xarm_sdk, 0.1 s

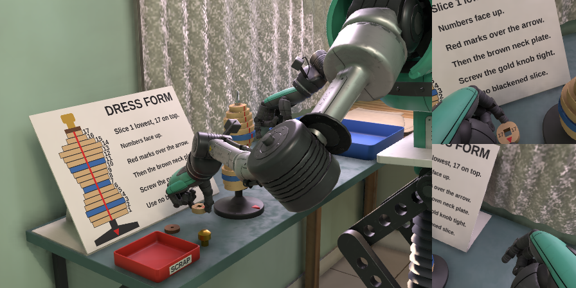R 436 -70 141, -1 39 -92, 100 2 0, 30, tips 15 16 124, 15 78 126, 6 43 74, -10 40 66, -21 39 60. L 439 210 42, 3 -39 -92, -100 -8 0, 17, tips 15 -23 124, 16 -66 126, 6 -43 71, -10 -40 63, -21 -39 57. Camera -295 1054 496, 60 -75 -27, -78 -62 -2
right.set_servo_cartesian([435.9, -70.3, 141.2, -179.8, -23.2, 91.0])
right.set_gripper_position(261)
right.move_thumb(14.9, 16.0, 123.9)
right.move_index(15.1, 77.6, 125.6)
right.move_middle(5.9, 43.5, 74.1)
right.move_ring(-9.9, 40.1, 66.1)
right.move_little(-20.9, 39.0, 59.9)
left.set_servo_cartesian([439.4, 209.9, 41.5, 180.0, -23.2, -85.6])
left.set_gripper_position(147)
left.move_thumb(15.1, -23.3, 124.2)
left.move_index(15.5, -66.5, 125.5)
left.move_middle(6.5, -43.4, 71.3)
left.move_ring(-9.8, -40.0, 62.8)
left.move_little(-20.9, -38.9, 56.7)

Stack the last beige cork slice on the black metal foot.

right.set_servo_cartesian([435.6, -70.6, 141.4, -179.8, -23.2, 91.0])
right.set_gripper_position(260)
right.move_thumb(14.9, 16.6, 123.9)
right.move_index(15.1, 77.5, 125.6)
right.move_middle(5.9, 43.5, 74.3)
right.move_ring(-10.0, 40.4, 65.7)
right.move_little(-20.6, 38.9, 60.0)
left.set_servo_cartesian([436.8, 205.2, 95.2, 180.0, -23.2, -85.6])
left.set_gripper_position(19)
left.move_thumb(15.2, -29.3, 123.2)
left.move_index(16.2, -61.4, 124.5)
left.move_middle(6.5, -43.5, 69.0)
left.move_ring(-9.8, -40.1, 60.4)
left.move_little(-20.1, -39.9, 54.3)
